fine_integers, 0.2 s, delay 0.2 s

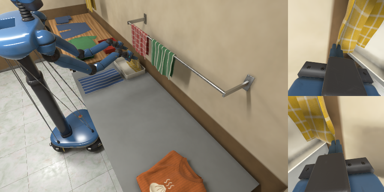R 816 -59 193, 83 0 -55, 55 0 83, 3. L 816 182 193, 83 0 -56, -56 0 -83, 3. Base. Camera 129 -1434 1133, 35 62 -70, 87 -50 -1
81561,-5855,19273,16280,16271,8756,283,81564,18190,19277,-16312,16283,-8703,264,0,0,0

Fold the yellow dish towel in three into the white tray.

81181,-5892,17130,16343,16352,8646,460,81221,18163,17160,-16338,16317,-8681,0,-16,4,0
